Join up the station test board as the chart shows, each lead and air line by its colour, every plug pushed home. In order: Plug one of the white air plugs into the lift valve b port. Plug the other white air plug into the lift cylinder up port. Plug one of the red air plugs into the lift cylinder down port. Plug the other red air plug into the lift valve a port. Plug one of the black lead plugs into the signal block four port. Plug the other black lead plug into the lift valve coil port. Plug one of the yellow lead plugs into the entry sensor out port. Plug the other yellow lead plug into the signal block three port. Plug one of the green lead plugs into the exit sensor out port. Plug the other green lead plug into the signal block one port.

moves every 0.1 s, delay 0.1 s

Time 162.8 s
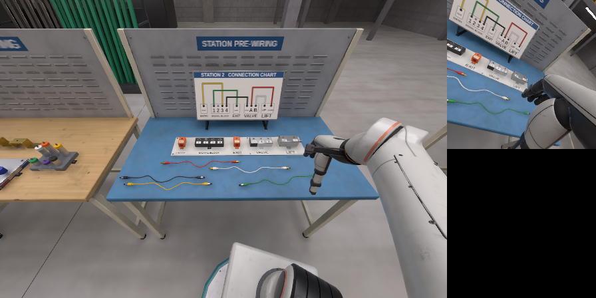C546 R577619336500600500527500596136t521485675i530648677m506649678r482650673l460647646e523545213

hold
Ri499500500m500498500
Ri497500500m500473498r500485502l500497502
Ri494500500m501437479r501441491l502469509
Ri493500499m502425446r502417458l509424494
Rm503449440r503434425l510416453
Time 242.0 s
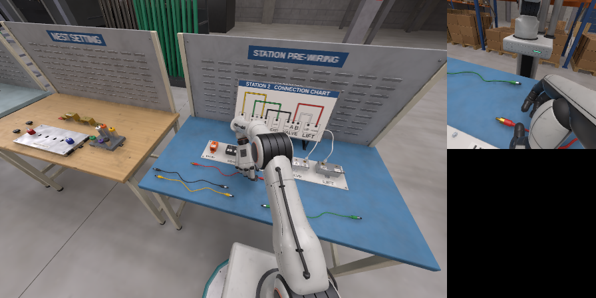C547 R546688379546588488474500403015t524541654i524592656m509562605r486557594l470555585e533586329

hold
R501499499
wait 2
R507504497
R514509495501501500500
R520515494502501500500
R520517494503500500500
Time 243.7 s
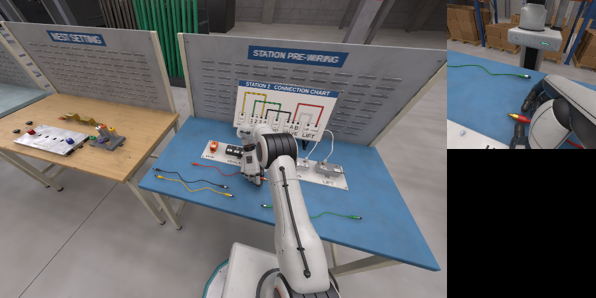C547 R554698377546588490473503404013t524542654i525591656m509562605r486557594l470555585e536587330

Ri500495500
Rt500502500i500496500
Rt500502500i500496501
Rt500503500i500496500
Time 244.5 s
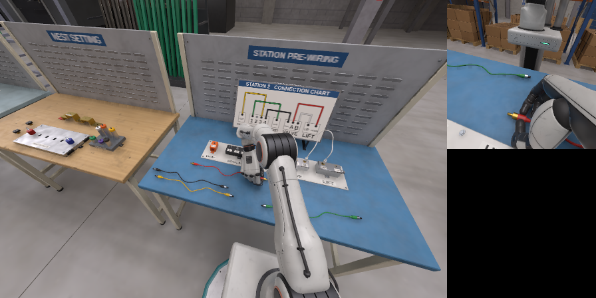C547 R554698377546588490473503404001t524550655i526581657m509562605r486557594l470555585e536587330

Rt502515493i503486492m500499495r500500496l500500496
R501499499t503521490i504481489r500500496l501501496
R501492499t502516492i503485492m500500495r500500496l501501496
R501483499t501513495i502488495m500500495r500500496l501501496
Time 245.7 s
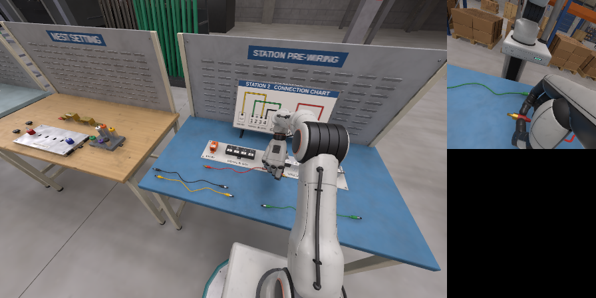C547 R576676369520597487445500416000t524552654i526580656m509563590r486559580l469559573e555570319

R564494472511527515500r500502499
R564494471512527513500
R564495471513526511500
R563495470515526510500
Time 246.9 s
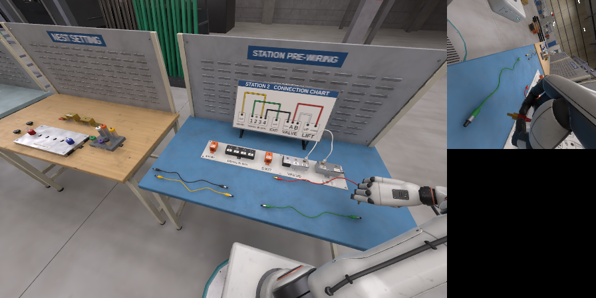C546 R655670336502585553401494513000t524552654i527580656m509564589r486561579l469560572e603562273

R547496490518519493500
R532495510519516492500
R506494534516510493500
R482495552512503495500
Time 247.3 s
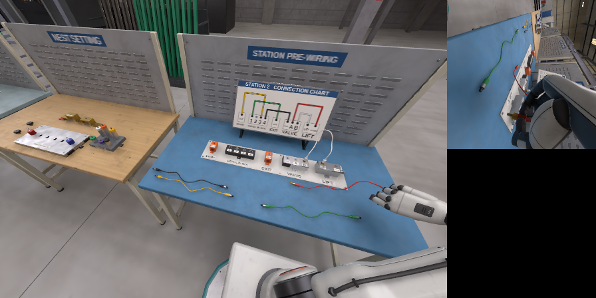C546 R675668335525567570407495537000t524552654i527580656m509564589r486561579l469560572e608564264

R469495561510499496500
R467495561510498496500
R467495560509498496500
R469497559509498496500
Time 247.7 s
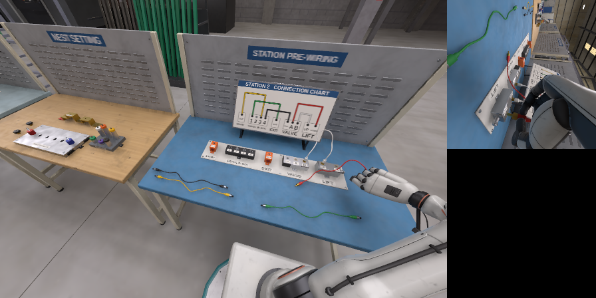C546 R664665360528554579407495537000t524552654i527580656m509564589r486561579l469560572e604562271

R476502556507498496500
R486508549505498497500
R497514541504498499500
R504517532
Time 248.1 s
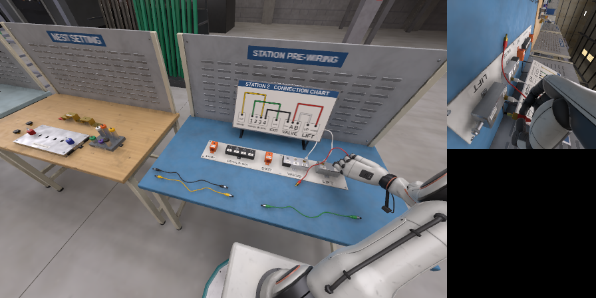C546 R658667383530546584406497535000t524552654i527580656m509564589r486561579l469560572e602565281

R505516523
R503510516
R500505509
hold
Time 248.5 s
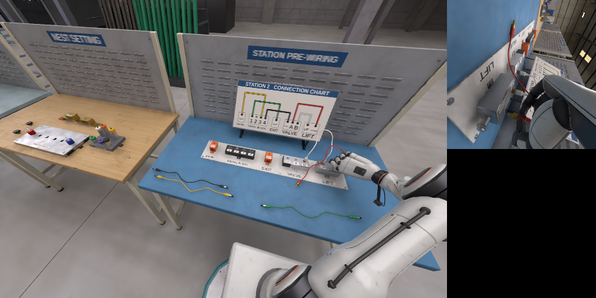C546 R661673392529545584406496534000t524552654i527580656m509564589r486561579l469560572e606574287

Rt504519490i503482490m500500499
Rt503515493i502486493m500501498r499501498l500500499
Rt502510495i501490495m500501497l500501498
Rt502509496i501492496m500501499l500500499
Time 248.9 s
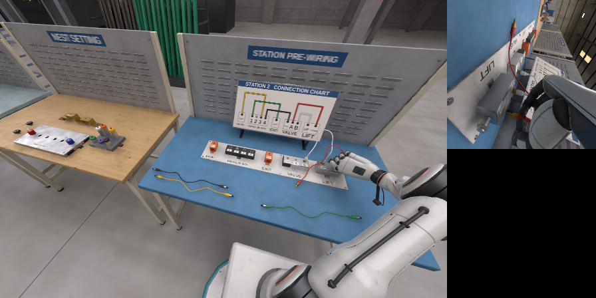C546 R661673392529545584406496534000t525552654i526580656m509564588r485562578l468560571e607575288

R498499500m500500501l501500501
R497498500t502509496r500500501l501499501
R497498500
hold
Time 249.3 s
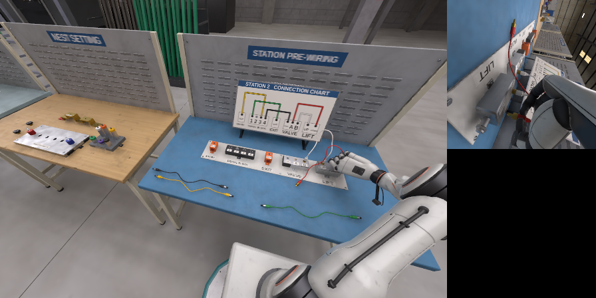C546 R660673392529545585406496534000t525551654i526580656m509565588r485562579l468560571e606574288

hold
hold
R501503499
R502506498
R501507498
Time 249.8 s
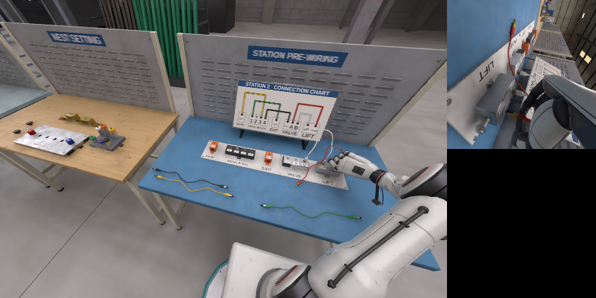C546 R660673393529545585406496534000t525551654i526580656m509565588r485562579l468560572e607575288

R500504499
R499502500
R498500502
R498499503
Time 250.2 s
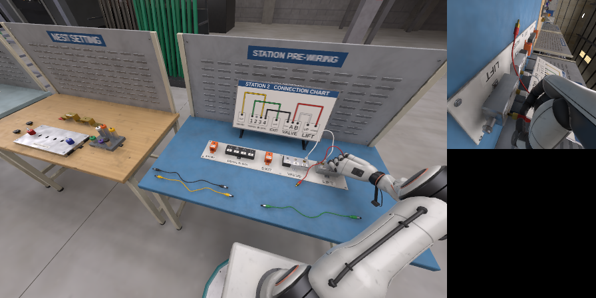C546 R661676392529545585406496534000t525551654i526580656m509565588r485562579l468560572e608577289

R499500502
R499501499t502510495i502491495m500499501l501500501
R499501497t502512495i502488494
Rt503515493i503486492
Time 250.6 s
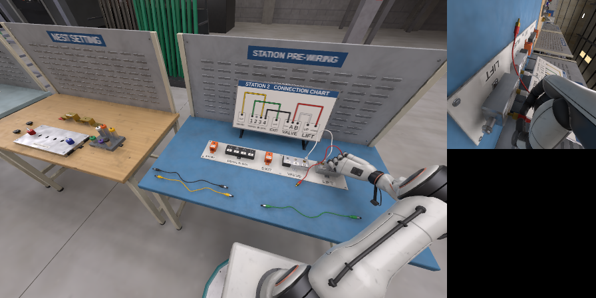C546 R661676393529545584406496534000t525551654i526580656m509564588r485562579l468560572e608577289

Rt503517492i503485491
Rt503519491i503483490
Rt504521490i504481489
Rt503520489i500480487
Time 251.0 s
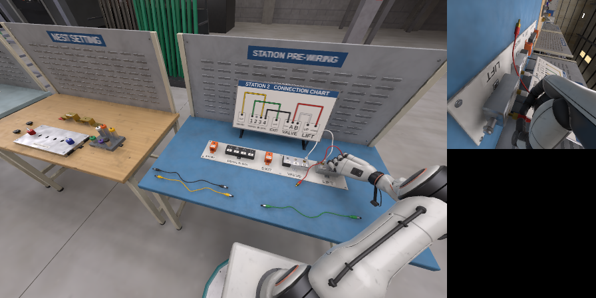C546 R661676393529545585406496534000t525552654i530580656m509564589r485562579l468560572e608577289

Ri497479486
Rt505517491i501482489
Rt505513494i501486492m500501498r500501498l500501499
Rt505510495i502490494
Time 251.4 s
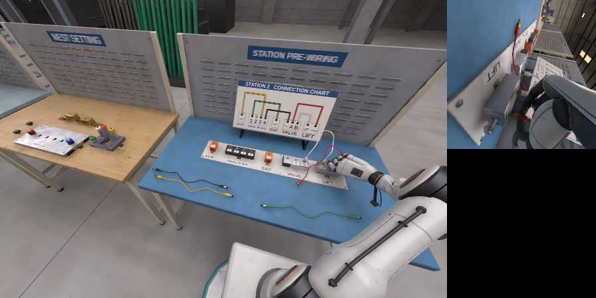C546 R661677393529545584406496534000t523552654i526580656m509564589r485562579l468560572e608577289

Rt504511495i502489494m500500499r500500499l501500500
Rt504514493i502486492m500500501
R500500500500500502500t504513494i502488493
R501502500499500506500t504511495i502490495
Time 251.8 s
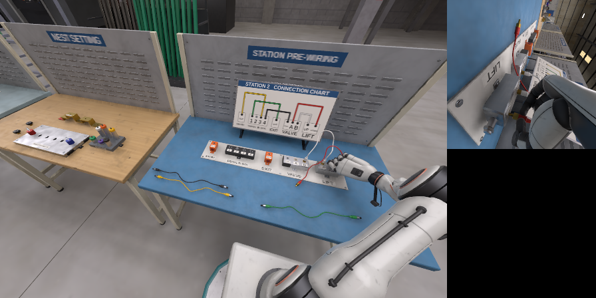C546 R661677393529545584406496534000t524552654i526579656m509564588r486562578l468560571e608577289

R501504500499500506500t504512495i502489494
R500506499t504514494i502487493
R499507499t504516492i503485491r500500501
R499509499t505518491i504483490
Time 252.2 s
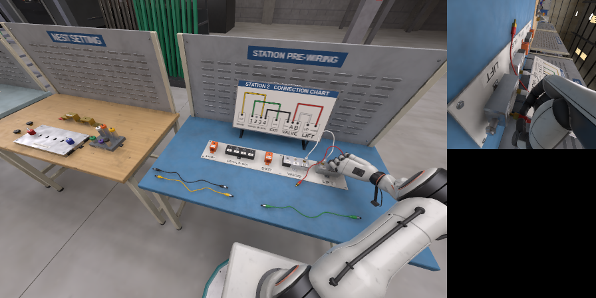C546 R662678393526548584406491534000t524552654i526580656m509565588r486562578l469560571e609580289

R500508500t505520490i504481489
R499510499
R499511499t504520490
hold
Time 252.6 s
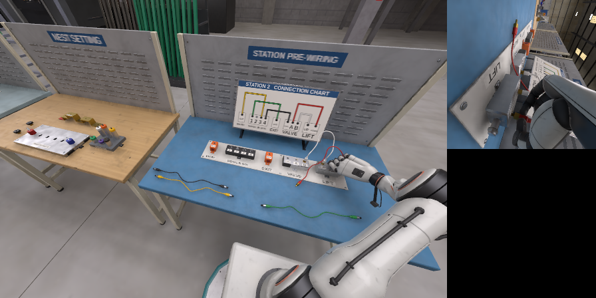C546 R662679393526547584406491534000t523552653i526580656m509565588r486562579l469560572e610580290

hold
R500509500
hold
R499508500501500498500
R498507499503500495500
